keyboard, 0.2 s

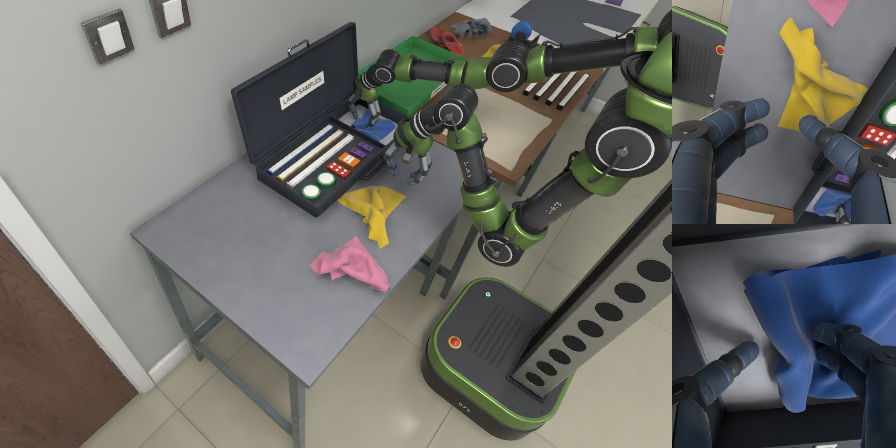R 143 937 1243, 2 100 -1, 78 -2 -63, 44, tips 0 -29 145, 12 29 147, -12 34 147. L 212 758 793, 0 100 1, -92 0 40, 24, tips 0 21 146, 12 -20 147, -12 -20 147. Base. Camera 1761, 4 77 63, 100 -5 0

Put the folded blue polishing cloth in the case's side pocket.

R> a1 x3 index 0 -1 0 middle 0 -5 0
